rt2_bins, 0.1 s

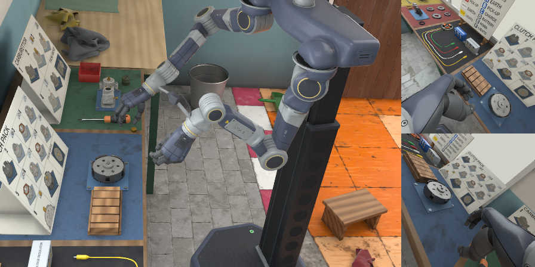R 516 -236 93, 26 2 -96, 92 29 26, 46, tips 15 15 124, 23 77 125, 6 76 125, -10 40 66, -21 39 60. L 497 117 224, 31 -64 -70, -56 -72 41, 13, tips 15 -33 124, 24 -61 125, 7 -61 125, -10 -41 66, -22 -39 59. Base. Camera 851 1349 1233, -30 -75 -59, -95 30 10

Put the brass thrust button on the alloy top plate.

0 123 120 125 127 135 130 152 128 129 128 128 127 128 128 127 128 128 128 128 128 128 128 128 128 128 128 128 128 221 128 128 128 128 128 128 128 128 128 128 128 128 128 128 128 128 128 128
